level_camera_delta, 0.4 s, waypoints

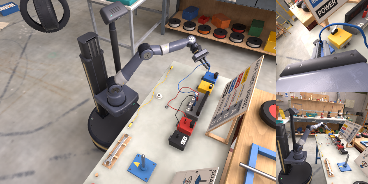R 458 932 1062, 51 47 -72, -84 10 -53, 12. Base. Camera 1059, -3 74 67, 100 4 0

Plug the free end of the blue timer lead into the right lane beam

R521515500493490509488
